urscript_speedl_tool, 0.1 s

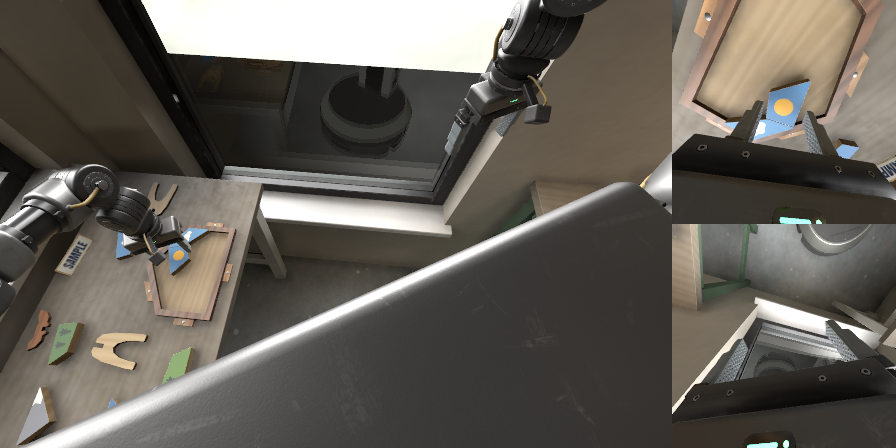R 274 449 428, 0 100 0, -92 0 -40, 110. L -415 729 308, 0 100 0, -94 0 -35, 56. Base. Camera 776, 0 88 47, 100 0 0

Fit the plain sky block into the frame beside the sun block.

speedl(in_tool([0.000, 0.000, 0.000, 0.00, 0.00, 0.00]), a=5) # right
rq_move(0) # right
speedl(in_tool([0.118, 0.055, -0.016, 0.01, -0.03, 0.18]), a=5) # left
rq_move(64) # left
set_base([0.000, 0.000, 0.00])
